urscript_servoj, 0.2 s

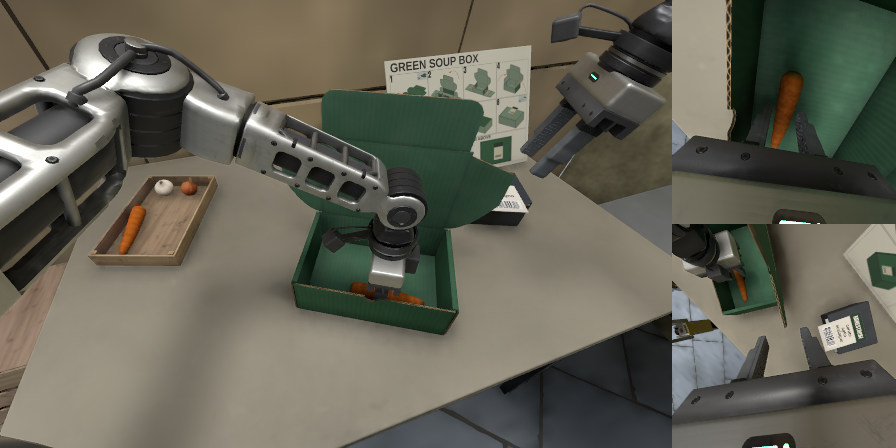R joints 110 42 -105 77 119 -82 -57, 524 -200 251, 1 31 -95, 100 -1 0, 45. L joints 94 8 -116 92 93 -64 172, 403 -11 36, 0 0 -100, 100 -1 0, 33. Torso joints 425. Base. Head 11 46. Camera 120 15 480, 68 13 -72, 19 -98 0
servoj([1.9150, 0.7365, -1.8244, 1.3490, 2.0842, -1.4289, -0.9908]) # right
rq_move(150) # right
servoj([1.6383, 0.1320, -2.0333, 1.5974, 1.6298, -1.1141, 2.9956]) # left
rq_move(178) # left
set_torso([0.425])
set_base([0.000, 0.000, 0.0000])
set_head([0.1902, 0.7993])

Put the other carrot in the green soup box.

servoj([1.9140, 0.7362, -1.8247, 1.3493, 2.0837, -1.4278, -0.9906]) # right
servoj([1.7346, 0.1886, -1.9693, 1.6680, 1.7028, -1.1910, 2.9807]) # left
set_base([0.000, 0.000, -0.0003])
set_head([0.1891, 0.7963])
